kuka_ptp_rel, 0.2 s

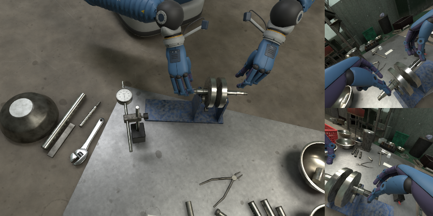R joints 25 20 -17 113 -5 -66 70, 696 -211 209, 25 34 -91, 80 -59 0, 34, tips 15 17 144, 23 66 143, 6 66 142, -11 66 137. L joints 93 30 -99 92 44 -26 49, 770 -61 236, -7 -28 -96, -76 63 -13, 21, tips 15 -15 144, 15 -66 143, 7 -37 77, -8 -32 70. Torso joints 23. Camera 1029 -570 865, -39 30 -87, 49 87 8

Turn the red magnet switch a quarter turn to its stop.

R: PTP_REL {A1 -0.48, A2 1.61, A3 1.20, A4 3.13, A5 1.94, A6 -2.26, A7 -0.50}
R: GRIP(34.6)
R: SET_thumb({thumb_x -0.1, thumb_y -1.1, thumb_z 0.0})
L: PTP_REL {A1 -1.06, A2 0.22, A3 0.92, A4 3.01, A5 -7.39, A6 -0.83, A7 -1.31}
L: GRIP(19.0)
